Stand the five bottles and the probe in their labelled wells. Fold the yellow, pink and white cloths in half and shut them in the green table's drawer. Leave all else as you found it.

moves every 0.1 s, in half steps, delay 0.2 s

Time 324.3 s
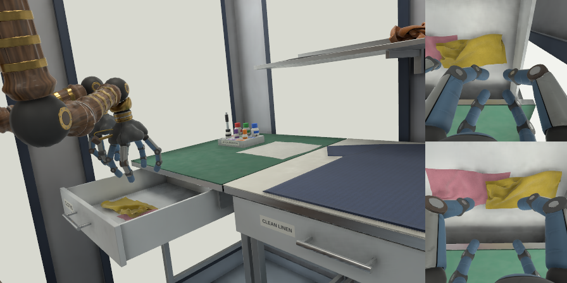C510 R428561515510599509507490599115t500432679i567500679m500567679r433500679e414507405 L395557546510599508401509508046t500533679i533500679m500467679r467500679e315506469

R561474513505500491500t500499500i502500500m500501500r499500499 L530484509t500503500i503500500m500497500r497500500
R567480516505500491500 L531488507501500499500t500504500i504500500m500496500r496500500
R567482516507500493500i501500500r499500500 L530488506
R567482516507502493500 L531488507501500499500t500504500i505500500m500495500r495500500
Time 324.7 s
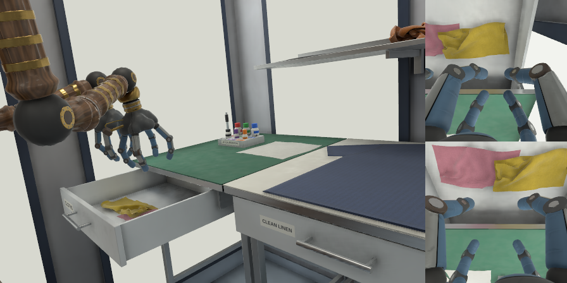C510 R441555518516598513506486599116t500432679i568500679m500568679r432500679e415506407 L402554548511599509401510508054t500537679i536500679m500464679r463500679e320507472

R567480519508500491500i501500500m500501500r499500500 L531488507r497500500
R567482516508500491500 L531488507501500499500t500505500i505500500m500494500r495500500
R567482516507500493500 L531488507t500503500i503500500m500497500r497500500
R567482516507500493500 L531488507501500499500t500505500i505500500m500495500r494500500
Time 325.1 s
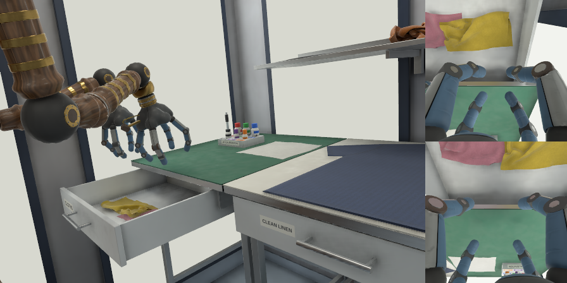C510 R456551522521596518505480598117t500432679i569500678m500568679r431500679e417506410 L409551550512599510401511508064t500542679i541500679m500459679r459500679e326508475

R569482517508500491500t500499500m500501500r499500500e501494523 L531488507t500503500r497500500
R569484517507500493500 L531488507501500499500t500505500i506500500m500494500r494500500
R569486520507500493500 L531490507t500503500i503500500m500497500r497500500
R573490524507502493500 L533494509t500505500i506500500m500494500r494500500
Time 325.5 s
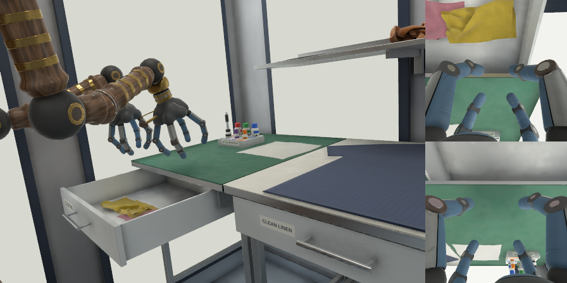C510 R472548526526594523504476597118t500431679i569500678m500569679r431500679e418504415 L416549553513599510401512508074t500547679i547500679m500453679r454500679e333508478

R573496527507502493500 L533496509t500503500i503500500m500497500r497500500
R576500530507500493500 L533500509t500505500i506500500m500494500r494500500
R579504532505500494500 L533500511500500503500t500503500i503500500m500497500r497500500
R579504535505500494500 L533500511t500506500i506500500m500494500r494500500
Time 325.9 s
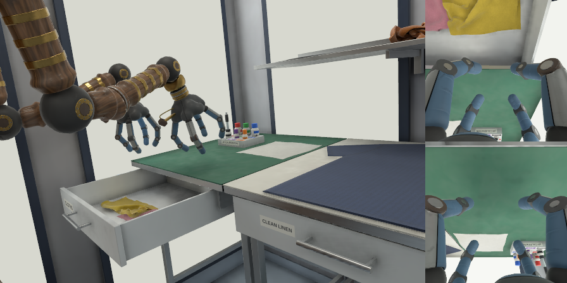C510 R489547533530592526503472596119t500431679i569500678m500569679r431500679e421502423 L424549555513599510401512508084t500552679i552500679m500448679r448500679e339508481

R579504535507500493500 L534500510499500501500t500503500i503500500m500497500r497500500
R579504532507500493500 L532500510499500501500t500505500i506500500m500494500r494500500
R579502532505500494500 L532500510499500501500t500503500i503500500m500497500r497500500
R578504534505500494500 L532502510499500501500t500506500i506500500m500494500r494500500
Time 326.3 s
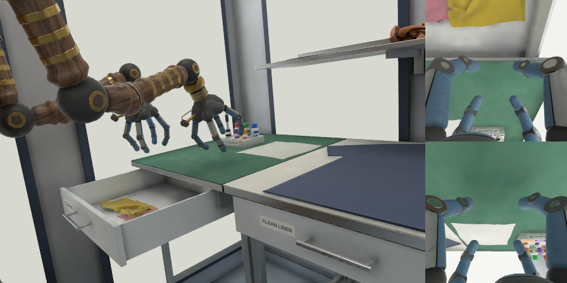C510 R507548541534589529502468595119t500431679i569500678m500569679r431500679e427497433 L431549558511599509401510508095t500557679i557500679m500443679r443500679e348508485

R578504534505500494500 L533502511499500501500t500503500i503500500m500497500r497500500
R578504534505500494500 L533500511499500501500t500505500i506500500m500494500r494500500
R579504535505500494500e540460551 L534500510t500502500i503500500m500497500r497500500
R578504534505500494500e543456551 L533500509499500501500t500506500i506500500m500494500r494500500
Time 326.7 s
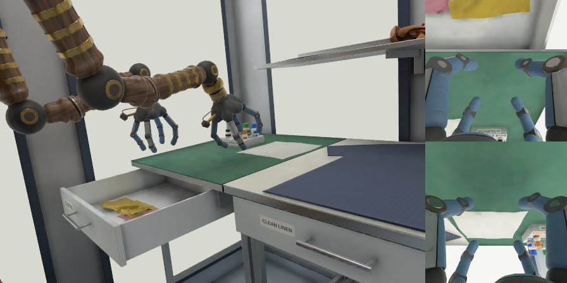C510 R524549549537587532500466594119t500431679i569500678m500569679r431500679e435491443 L438550561509599508401509508105t500563679i562500679m500438679r438500679e356506488

R572506534505500494500 L529500507t500503500i503500500m500497500r497500500
R562510530505500494500 L523498508t500505500i505500500m500495500r495500500
R550514525 L517500505500500500500i503500500m500497500r497500500
R536518520503500497500 L511498502t500502500
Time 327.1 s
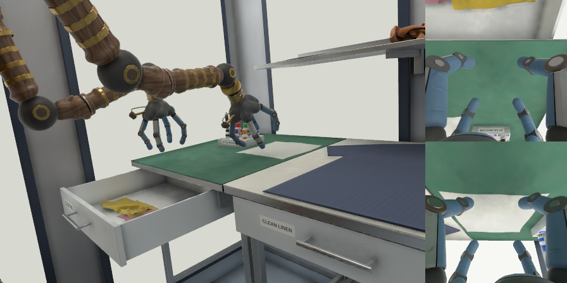C510 R541552556540585534499463593119t500431679i569500678m500569679r431500679e445481452 L445551563508599507401508508115t500568679i567500679m500433679r433500679e362505491

R523522516
R513522509
R507518504
R501512501
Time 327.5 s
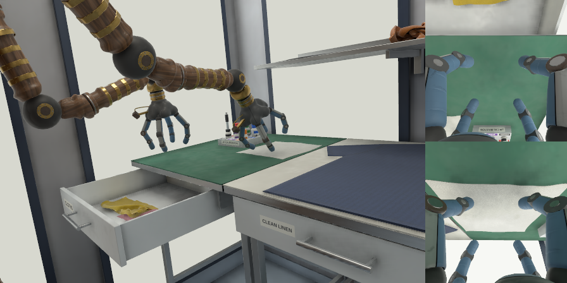C510 R547557560541584535498462593119t500431679i569500678m500569679r431500679e452474457 L446551564508599507401508508119t500569679i569500679m500431679r431500679e363504492

R499510499
R499504499
R498502496
hold
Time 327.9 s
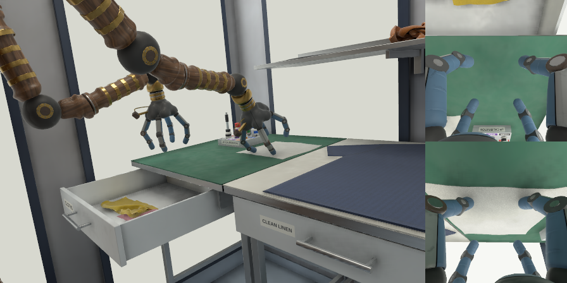C510 R548559561541584535498462592119t500431679i569500678m500569679r431500679e454473458 L446551564508599507401508508119t500569679i569500679m500431679r431500679e363504492

Rt500499500
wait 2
R494500495t500498500
R490500490500500503500i501500500
R481500485
R474500481497502503500 L500498497
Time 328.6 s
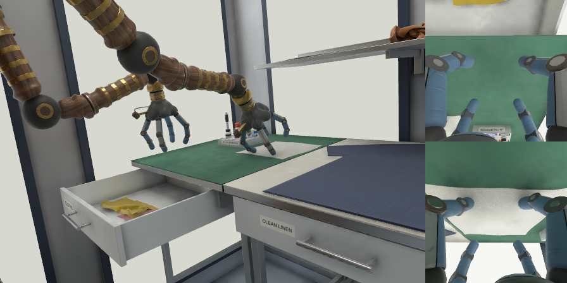C510 R547560560541584535498462593118t500431679i569500678m500569679r431500679e454473457 L446551564508599507401508508119t500569679i569500679m500431679r431500679e363504492

R467502477496502504500
R464502474496500507500
R464502472496500507500
R462502473495500506500t500498501
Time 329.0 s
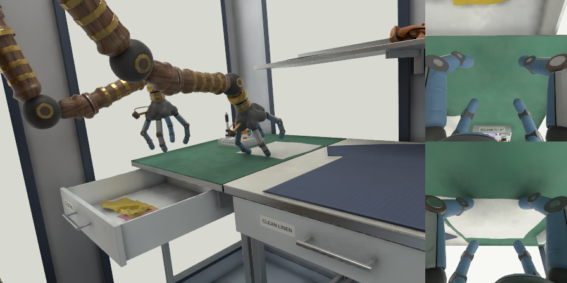C510 R541560556538587533500465594119t500431678i570500678m500569679r431500679e448479454 L446551564508599507401508508119t500569679i569500679m500431679r431500679e363504492

R461502475495500506500
R464502474495500506500
R464504474496500507500
R464504474496500507500t500498500
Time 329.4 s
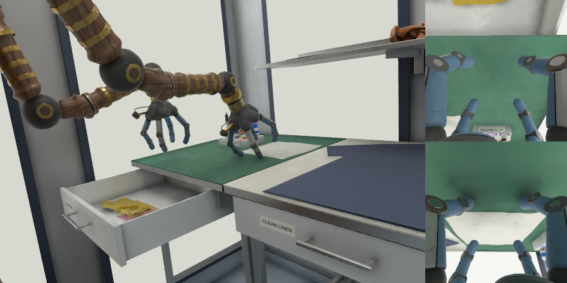C510 R532560551535589529501469595119t500430679i570500678m500569679r431500679e443484450 L446551564508599507401508508119t500569679i569500679m500431679r431500679e363504492

R462504473495500506500
R462504473495500506500e478512491
R464504474496502507500
R464504474496502507500
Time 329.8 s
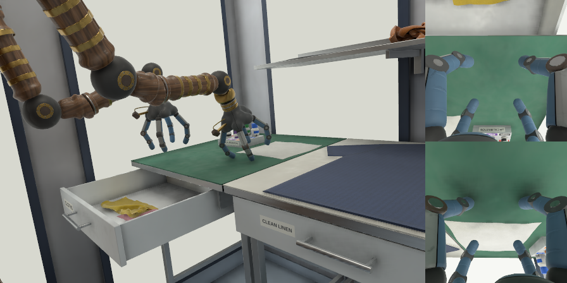C510 R525561546531592526502472596119t500430679i570500678m500569679r431500679e438488446 L446551564508599507401508508119t500569679i569500679m500431679r431500679e363504492

R462504473495500506500t500497500
R462504473495500506500
R464504474496500507500
R464504474496500507500i501499501
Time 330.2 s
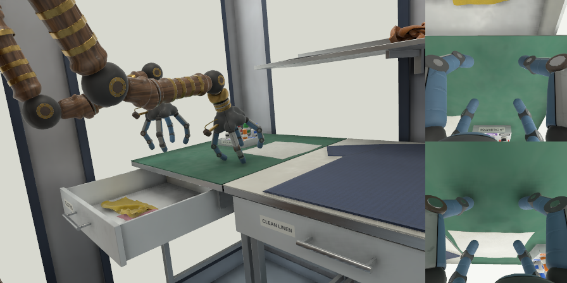C510 R517562540527594522504476597120t500430679i569501678m500569679r431500679e434492442 L446551564508599507401508508119t500569679i569500679m500431679r431500679e363504492

R461504475496500507500
R461504475496500504500
R464504474496500504500t500499500
R464504474496500507500
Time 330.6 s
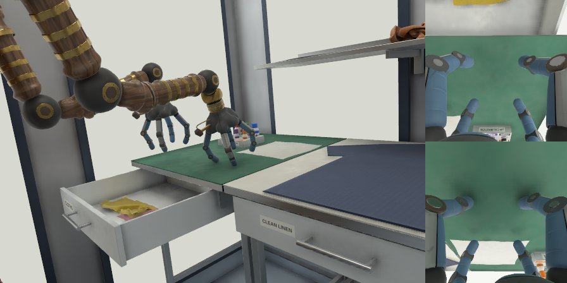C510 R509562535523595519505479598120t500429679i568501679m500569679r431500679e430495437 L446551564508599507401508508119t500569679i569500679m500431679r431500679e363504492

R464504474496500507500
R464504474495500506500i503499500
R467504477495500506500
R471504481496500504500t500501500i503498500
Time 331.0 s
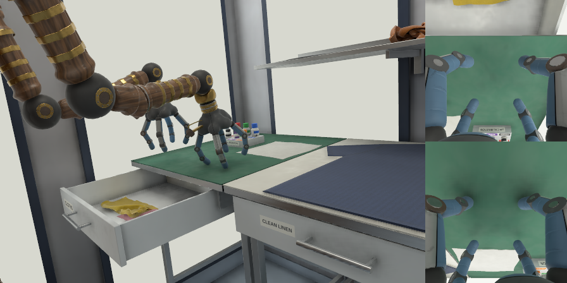C510 R501563530519597516506483598120t500429679i568501679m500569679r431500679e428497433 L446551564508599507401508508119t500569679i569500679m500431679r431500679e364504492

R478502485497500503500i504498500
R485502489
R493502493499500501500
hold
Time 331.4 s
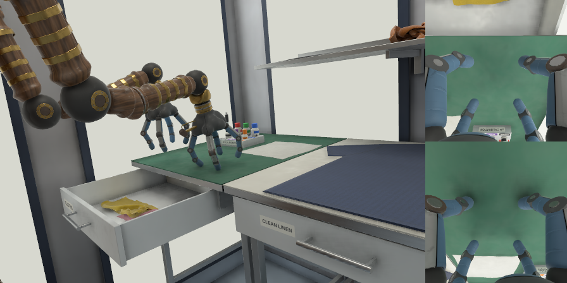C510 R496563527516598514506485599119t500430679i569500679m500569679r431500679e426499430 L446551564508599507401508508119t500569679i569500679m500431679r431500679e364504492

Ri504498500
R500500497
Rt500501500
R500496497 L504498498
R500490497t500502500i499500500m500498500r502500500 L511498497t500498500i498500500m500502500r502500500
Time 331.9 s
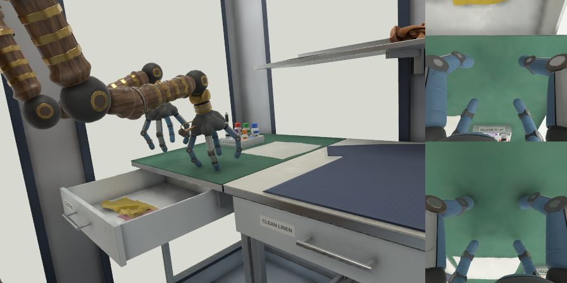C510 R496563527516598514506485599119t500430679i570500679m500569679r431500679e426499431 L446551564508599507401508508119t500569679i569500679m500431679r431500679e364504492

R501482499t500505500i492501500m500493500r507500500 L523498496t500496500i495500500m500505500r505500500
R504476498501500499500t500510499i484501499m500485499r515500499 L531498496t500498500i498500500m500502500r502500500
R513474498503498497500t500502500i499501500m500499500r501500500 L542498496503502497500t500497500i496500500m500504500r504500500
R520476496504496496500t500502500i498500500m500500501r501500500 L549498494505502494500t500491499i487500498m500512498r512500498
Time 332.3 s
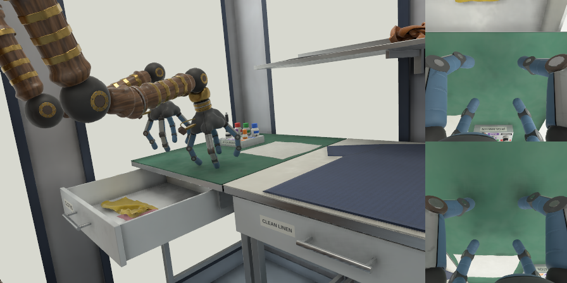C510 R496560527516598514506485599106t500436679i564500678m500562679r437500678e426499431 L451551563508599507401508508113t500567679i566500679m500434679r434500679e367503493

R530482495505496494500m500502501 L556496492508504491500t500496500i496500500m500504500r504500500
R537488496507496493500t500502500i497500500m500497500r503500500 L559498492509506487500t500494499i492500499m500508499r508500499
R541492497507496493500t500502500i497500500m500496499r504500500 L559498492509506487500t500499501i501500501m500500501r500500501
R542492496508496491500t500508498i489500498m500488497r512500498 L559498492509504487500t500496500i494500500m500505500r505500500
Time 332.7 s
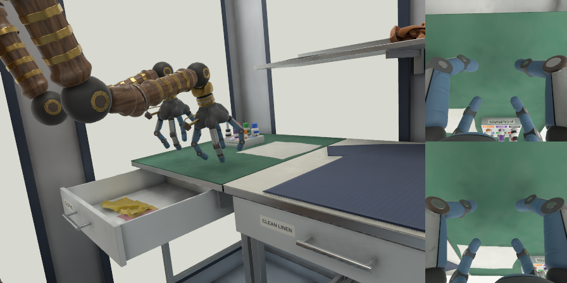C510 R503557527520596518502481598104t500438679i562500679m500562679r438500679e428499429 L463551562515598511402513511100t500561678i559500678m500441678r441500678e371502493

R542492496510496493500t500504500i496500500m500496500r503500500 L561498493511504485500t500490498i484500497m500515497r515500497
R541492497510494493500t500504500i494500500m500494500r506500500 L561498493511506485500t500496500i497500500m500503500r503500500
R542490496508494491500t500511498i485500497m500485497r515500497 L559498492511506485500t500498500i498500500m500502500r502500500
R542492496508496491500t500503501i497500501m500497501r503500501e504498501 L559498492511504485500t500495500i494500500m500506500r506500500
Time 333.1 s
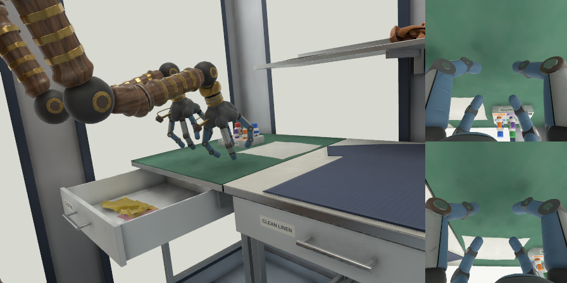C510 R512555526524594525498475597091t500444678i555500678m500554678r445500678e430499428 L477551561524595517404522516082t500552677i548500677m500451677r451500677e374501493

R542492498508496491500t500502501i500500501 L559500495511504488500t500498501i501500501m500500501r500500501
R543492501508494491500t500501501i498500501m500499501r502500501 L561500496511506488500t500496499i494500499m500505499r505500499
R547496505507496493500t500501500i499500500m500500501r501500500 L562502500508504488500t500500501i502500501m500499501r499500501
R551498512505498494500t500502500i497500500m500496499r503500499 L564504507505502491500t500498500i497500500m500503500r503500500
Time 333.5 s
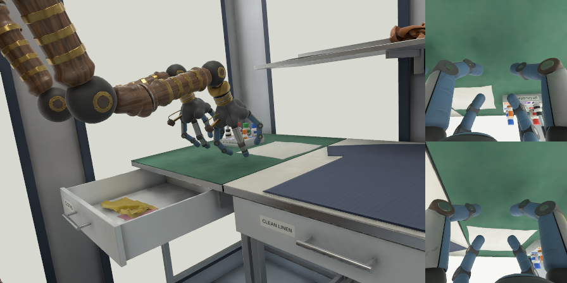C510 R522554526529591531492470595080t500449678i549500678m500549679r451500679e431499428 L491551561533591523407528522079t500550678i548500678m500452678r452500678e377500493

R556500522t500509498i488500497m500487496r512500496 L567504516503502494500t500491498i488500497m500512497r512500497e559470513
R561502529t500504500i497500500m500496500r503500500 L569506523t500497501i497500501m500502501r502500501
R562502533501500499500t500503501r500500502 L570508524t500498501m500500501r500500501
R561502534t500502500i497500500m500498500r502500500 L569508526501500499500t500498500i497500500m500503500r503500500
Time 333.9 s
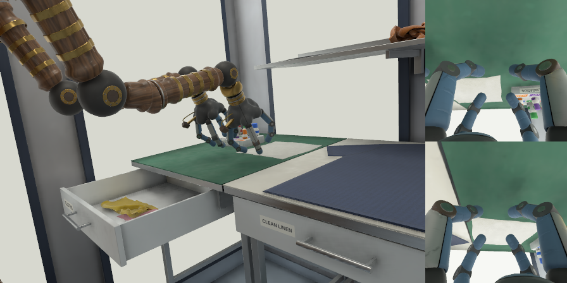C510 R535554531530589533490468594065t500456677i541500677m500540677r459500676e438494435 L506552564537589525408532524065t500544677i540500677m500459677r459500677e389494496

R559502533t500511497i484500495m500485495r515500495 L568508527t500489496i484500494m500516495r516500495
R559504533t500503500i498500501m500498501r502500501 L566508529t500496500i498500500m500502501r502500501
R555508532t500501501i500500501m500499501r501500501 L560510526t500499500i499500500m500501500r500500501
R548510528t500505499i495500499m500494499r506500499 L553514522t500495499i494500498m500505498r505500498
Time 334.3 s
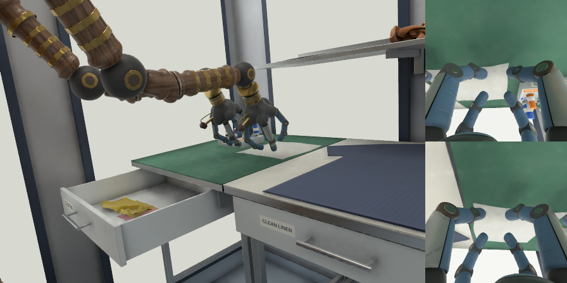C510 R549556539530589533490468594052t500462677i534500676m500534676r466500676e449485445 L522555570537589525408532524052t500538676i533500675m500466676r466500676e404482503

R535514521t500499501i503500501m500504501r497500501 L537518518t500502501i502500501m500498501r499500501
R522516515t500498501 L523518516t500499500i498500500m500502500r503500499
R510518510 L510518510t500504502i508500503m500493503r493500503
R504516504i503500501 L502514504
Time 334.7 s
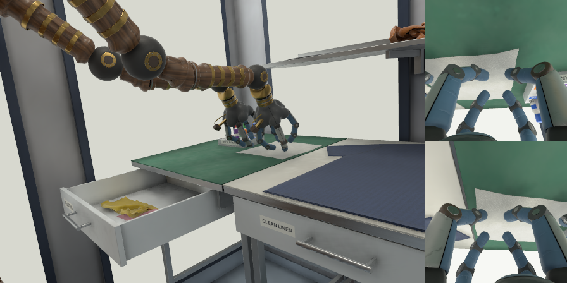C510 R558560544530589533490468594057t500461678i537500678m500537678r463500678e460475452 L532560574537589525408532524054t500538677i534500677m500465677r465500677e415468510

R499512501 L494512500
R496508499 L494506497
R497502497 L494502497
R497502497 L494502497
